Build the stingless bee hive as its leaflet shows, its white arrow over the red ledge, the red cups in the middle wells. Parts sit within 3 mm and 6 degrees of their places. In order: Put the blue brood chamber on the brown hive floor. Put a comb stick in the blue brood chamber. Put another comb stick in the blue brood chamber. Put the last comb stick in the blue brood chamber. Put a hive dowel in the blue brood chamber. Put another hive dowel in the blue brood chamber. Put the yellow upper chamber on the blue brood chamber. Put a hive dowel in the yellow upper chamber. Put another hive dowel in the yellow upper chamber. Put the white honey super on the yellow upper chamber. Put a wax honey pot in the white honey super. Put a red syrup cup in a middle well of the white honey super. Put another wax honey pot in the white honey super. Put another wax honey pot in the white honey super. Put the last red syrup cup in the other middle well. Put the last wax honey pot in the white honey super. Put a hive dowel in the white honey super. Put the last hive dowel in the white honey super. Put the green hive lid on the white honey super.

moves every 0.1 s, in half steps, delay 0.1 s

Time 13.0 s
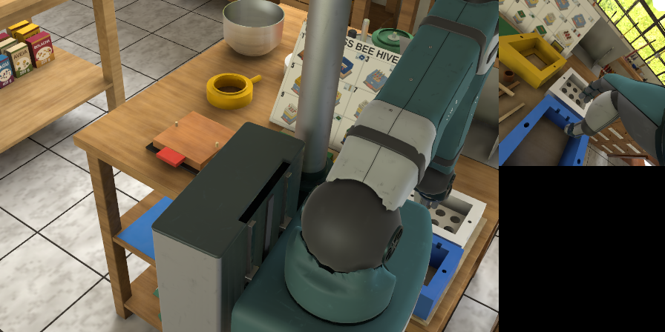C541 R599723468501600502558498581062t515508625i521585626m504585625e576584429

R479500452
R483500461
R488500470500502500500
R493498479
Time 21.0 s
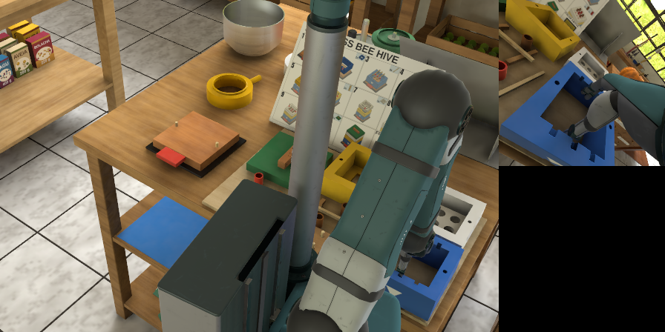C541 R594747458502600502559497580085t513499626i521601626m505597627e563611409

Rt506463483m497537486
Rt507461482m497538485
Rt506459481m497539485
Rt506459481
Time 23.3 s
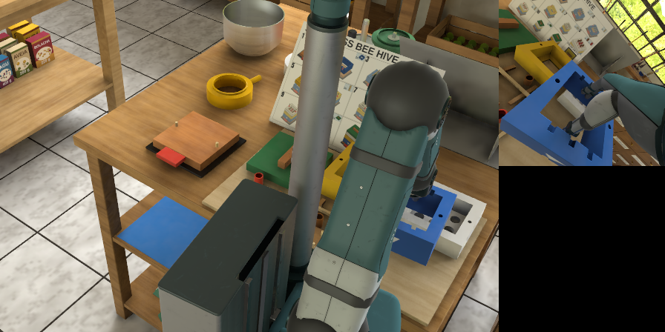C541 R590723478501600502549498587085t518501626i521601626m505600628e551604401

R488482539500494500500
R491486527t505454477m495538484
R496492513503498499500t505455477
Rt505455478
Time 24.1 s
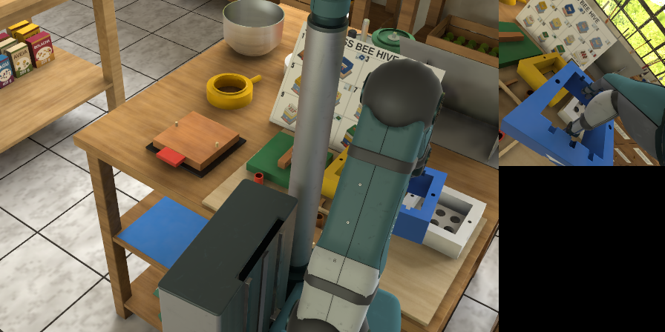C541 R588721486501600502545498589085t516501626i521602626m504600628e550604403

B499500500
Rm496537484 B498500500
B496500500
B495500499
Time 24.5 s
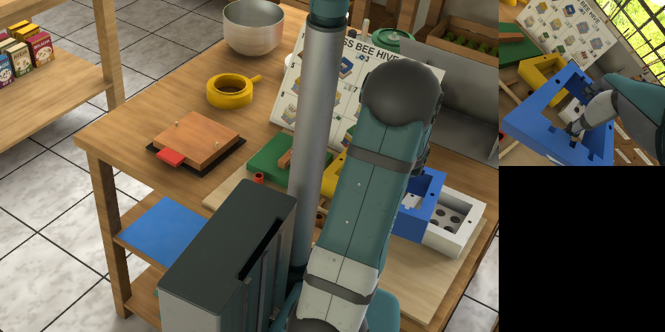C541 R587721486501600502545498589085t516501626i521602626m504599628e550604403

Rm497537484 B495500499
Rt507454477 B494500498
B493500499
B492500499
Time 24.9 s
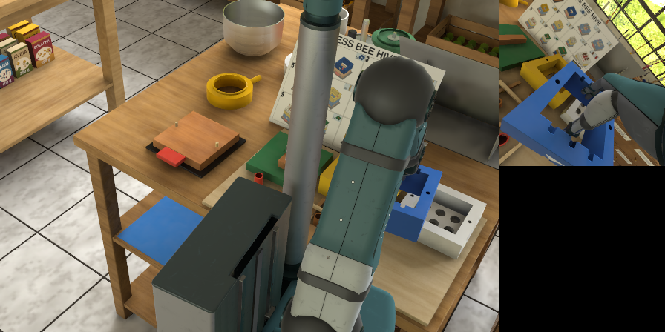C541 R585721487501600502545498589085t517501626i521602625m504599627e547604405

B492500499
B491500499
B491500499
Rt506455477 B490500499
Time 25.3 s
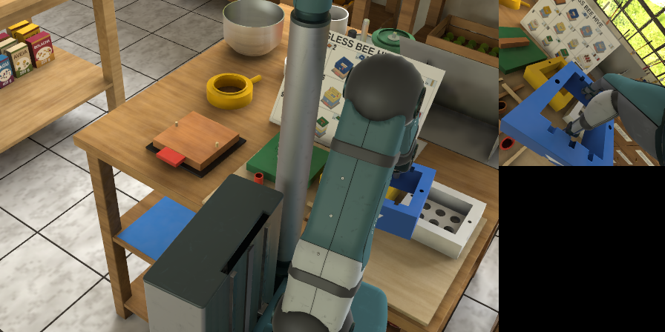C541 R581721489501600502545498589085t517500626i521602625m504598627e544604406

Rt505455477m497538484 B489500499
B489500499
Rt504455477m497539484 B489500499
Rt503455477 B489500499
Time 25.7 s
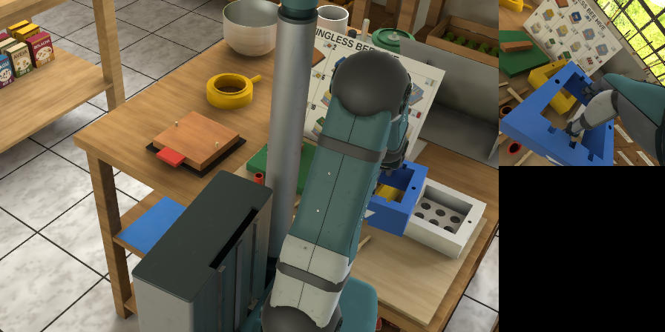C541 R578721491501600502545498589085t516500626i521602625m504598627e540604408

B488500499
Rt503455477 B488500499
B489500500
Rm497540484 B489500500
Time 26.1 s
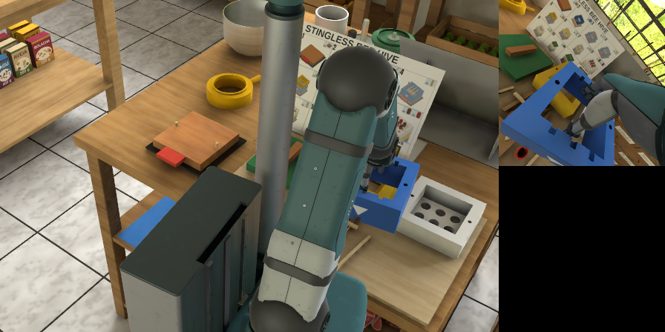C541 R573721493501600502545498589085t514500626i521602625m504598627e536604411

Rt503455477 B489500500
B490500499
B491500499
R501496498 B491500500
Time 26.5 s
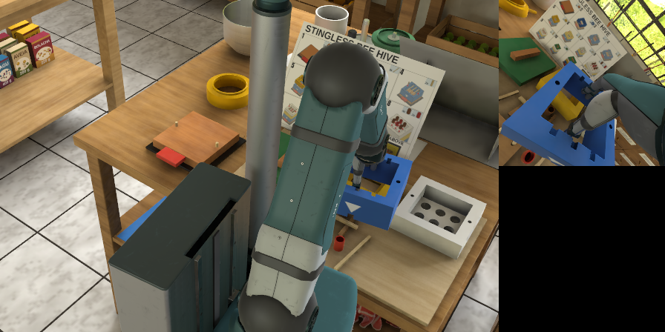C541 R570721495501600502545498589086t513500626i521602625m504599628e532604413

B491500501
B492500501
B492500501
B493500500
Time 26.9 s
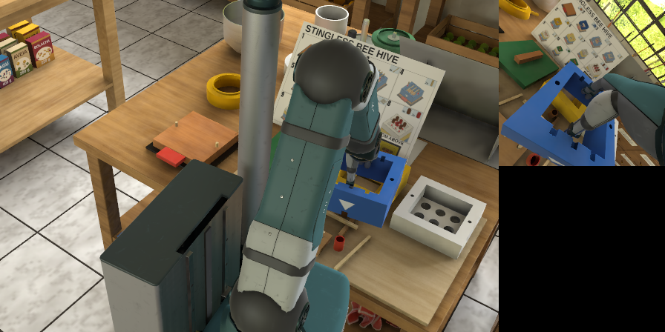C541 R567720497501600502545498589086t513500626i521602625m504599628e529604414

Rm496539484 B494500500
Rt505455477 B496500500
B496500501
hold
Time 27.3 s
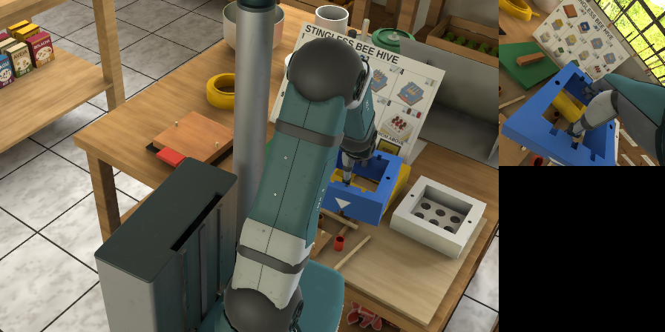C541 R565720498501600502545498589086t513500626i521602625m504600628e528604415

Rm497537484 B498500501
hold
hold
B499500501
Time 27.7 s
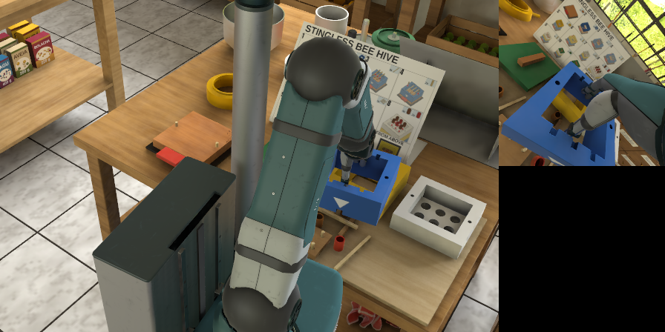C541 R564720498501600502545498589086t513500626i521602625m504600628e527604415

Rt506455477 B498500501
B497500500
B496500500
Rm498537484 B494500500
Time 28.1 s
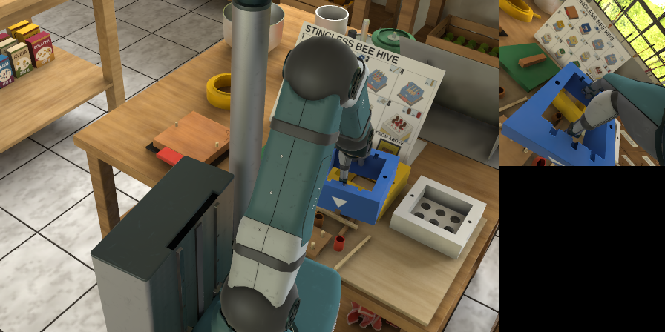C541 R563720499501600502545498589086t513500626i521602625m504600628e526604416

B493500500
Rm498537484 B493500499
B493500499
B492500499
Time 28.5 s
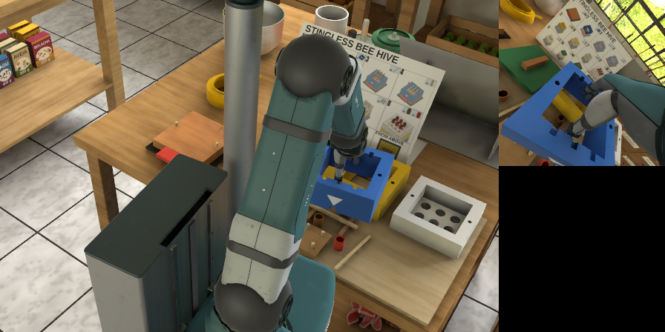C541 R561720500501600502545498589086t513500626i521603625m504599627e523604417

B491500500
B490500500
B490500500
Rt507455477m497538484 B489500499
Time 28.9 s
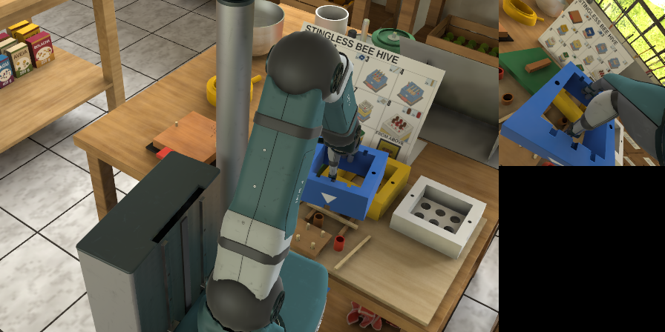C541 R557720502501600502545498589086t513500626i521603625m504598627e520604419

B489500499
B489500499
B489500500
Rm497539484 B488500500
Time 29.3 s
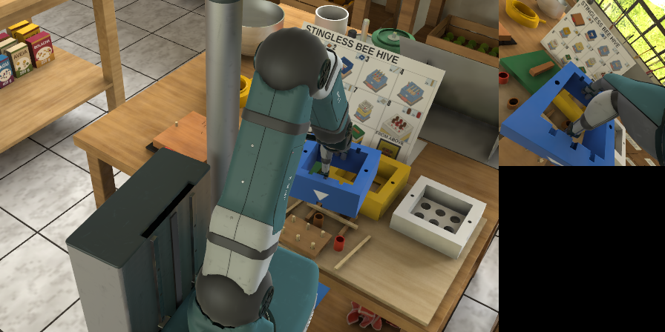C541 R553720504501600502545498589086t514500626i521603625m504598627e516604421

Rt506456477 B488500500
B489500500
B489500500
Rt505456477m496540484 B489500500
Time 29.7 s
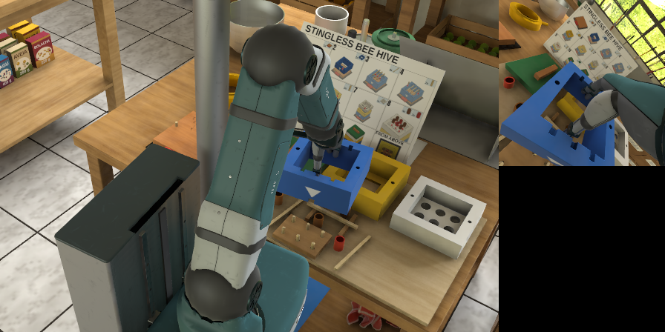C541 R549720506501600502545498589086t514500626i521603625m504598627e512604423

B490500500
B491500500
B491500501
B491500501
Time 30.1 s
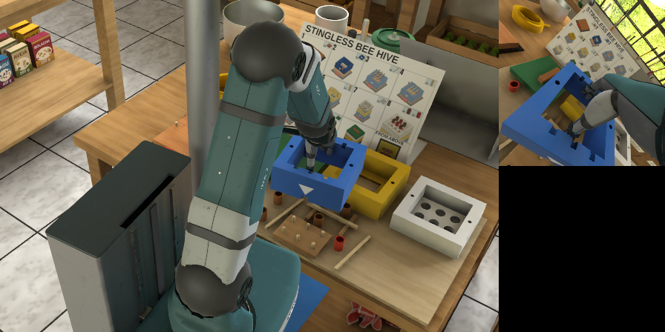C541 R546720508501600502545498589086t514500626i521603625m504599628e508604425

B492500501
B493500500
B494500500
B494500500
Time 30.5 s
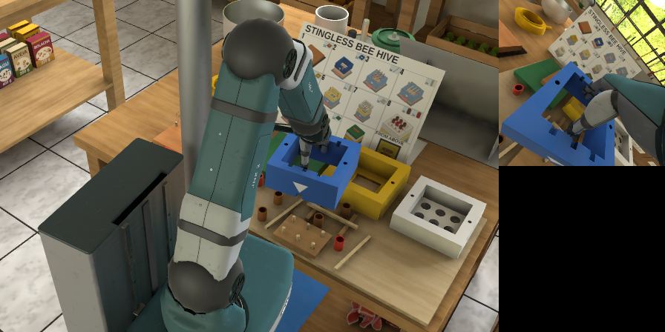C541 R543720509501600502545498589086t514500626i521603625m504599628e506604427

B495500500
Rm497539483 B496500500
Rt505456477
Rt505456478
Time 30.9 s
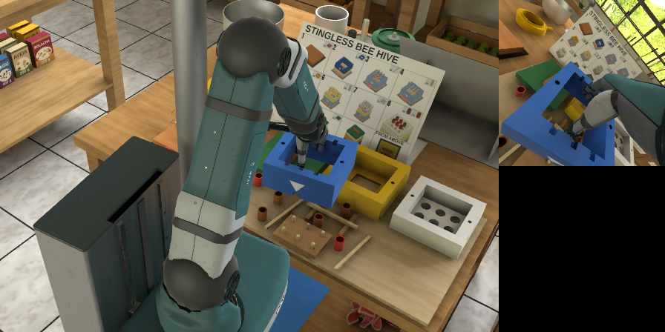C541 R541720510501600502545498589086t514500626i521603625m504599628e504604428

B499500501
hold
B498500501
Rt504456478 B498500500
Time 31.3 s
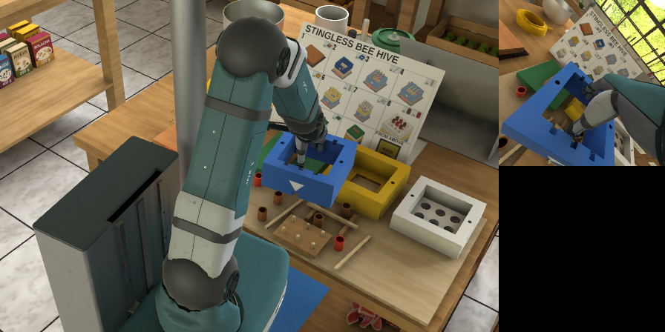C541 R541720511501600502545498589086t514500626i521604625m504599627e504604428

B497500500
B496500500
B494500500
B493500500
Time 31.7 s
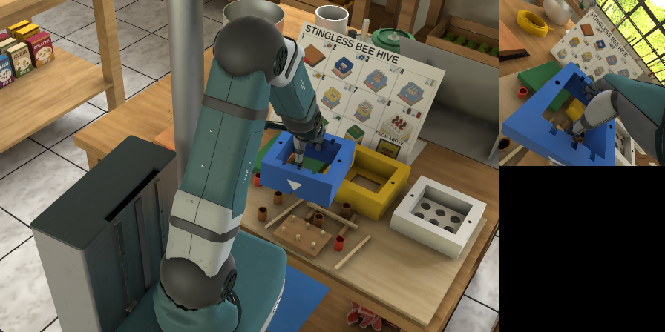C541 R539720511501600502545498590086t513500626i521604625m504599627e502604429

Rm498540483 B492500500
B492500499
B492500499
B491500500
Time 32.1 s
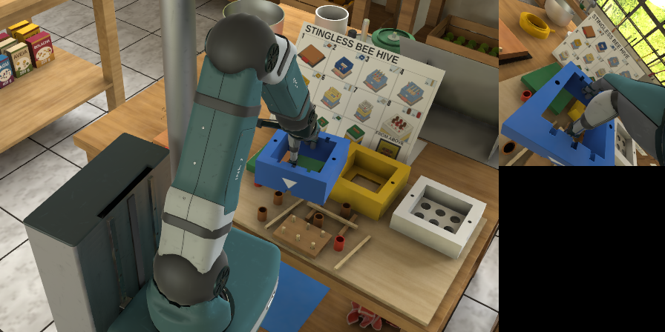C541 R536720513501600502545498589086t514500626i521604625m505599628e499604430

B490500500
B489500500
Rm497539483 B489500500
B489500500
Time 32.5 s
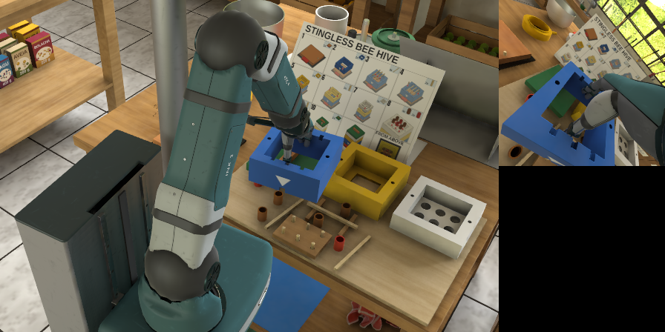C541 R532720515501600502545498590086t513500626i521604625m505599628e495604432

Rt505456477 B489500500
B489500500
B489500500
B489500500
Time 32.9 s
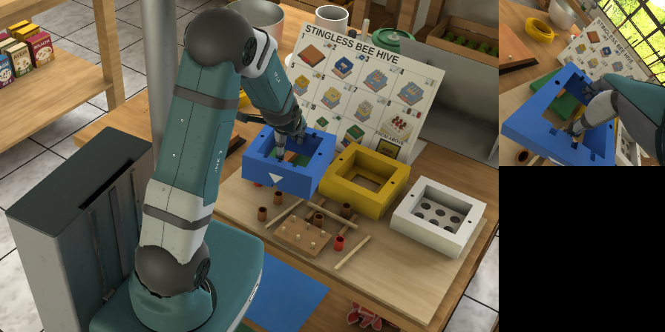C541 R528720517501600502545498590087t514500626i521604625m504599628e491604434

Rm496539483 B489500500
Rt505456478 B489500500
B489500500
B490500500
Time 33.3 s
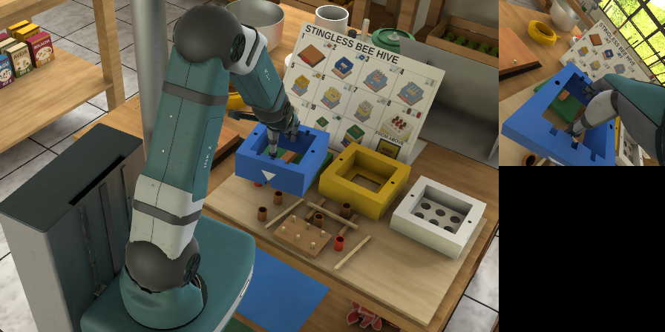C541 R524720519501600502545498590087t513500626i521604625m504599628e487604436

Rt506456478 B490500500
B491500500
B492500500
B493500500
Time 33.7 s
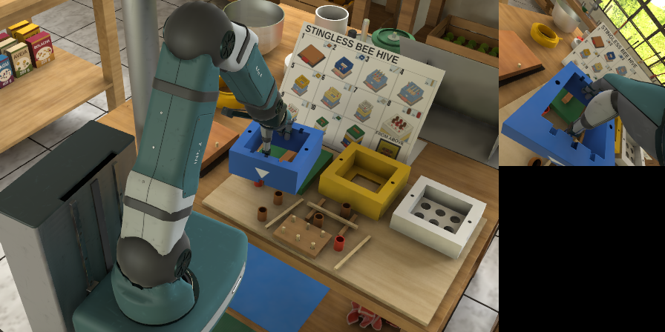C541 R521720521501600502545498590086t514500626i521604625m504599628e484604438

B493500501
Rm497539483 B494500501
B495500500
B496500500
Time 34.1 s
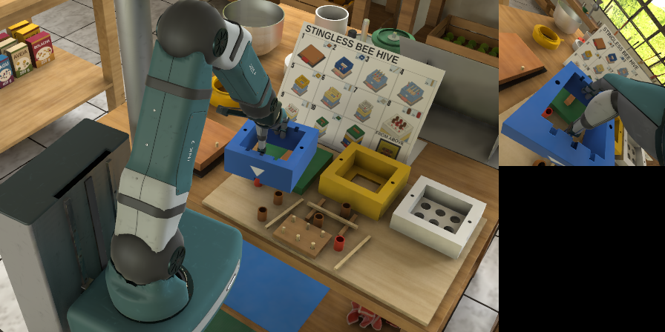C541 R519720522501600502544498590086t514500626i521604625m504599628e482604439

Rt506456479m498538484 B497500500
hold
Rt506457479
B499500500
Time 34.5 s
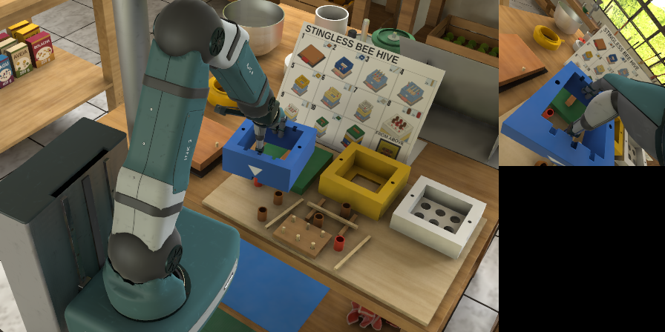C541 R518720522501600502544498590086t515501626i521604625m504599628e481604440

hold
B498500500
B497500500
B495500500
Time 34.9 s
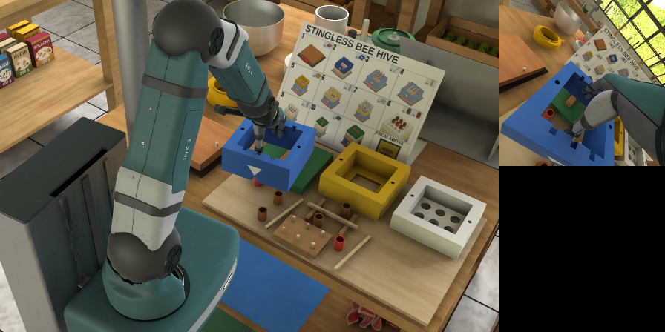C541 R517720523501600502544498590086t514500626i521604625m505599628e480604440

Rt505457479m497538484 B495500500
B494500500
B493500500
Rm496538484 B492500500
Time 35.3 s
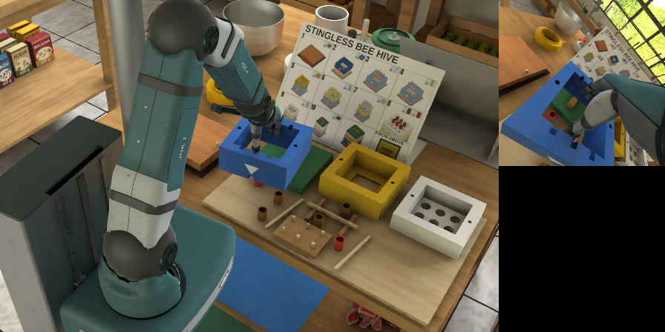C541 R515720524501600502544498590086t514500626i521604625m505599628e478604441

B492500500
B491500500
B490500500
B490500500
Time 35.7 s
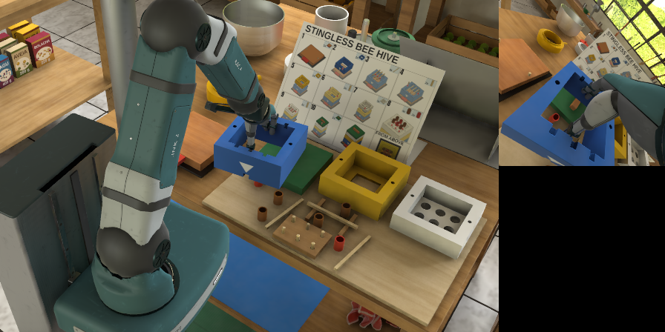C541 R512720526501600502544498590086t514500626i521604625m504599628e475604443

B489500500
B489500500
Rm497538484 B489500500
B489500500
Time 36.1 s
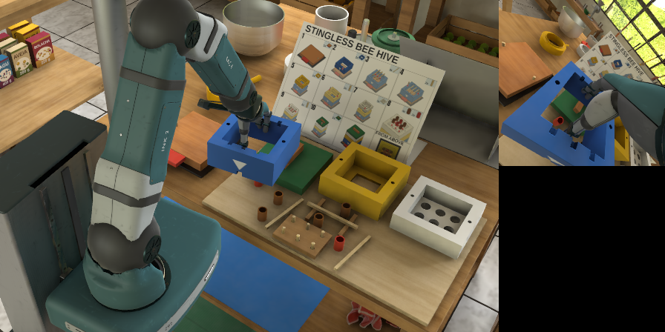C541 R508720528501600502544498590086t514500626i521604625m504599628e471604445

B488500500
B488500500
B489500500
B489500500
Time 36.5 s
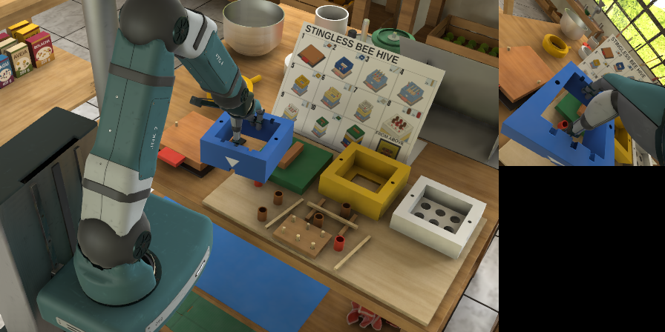C541 R504720530501600502544498590086t514500626i521604625m504599628e467604447

B490500500
B490500500
B490500501
B490500501
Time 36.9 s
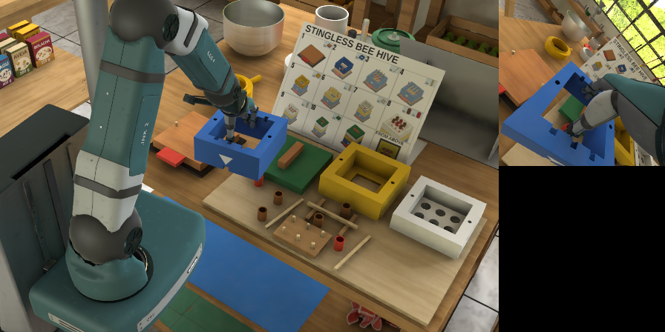C541 R500720532501600502544498590086t514500626i521604625m504599628e463604449

B491500500
B492500500
B493500500
B494500500
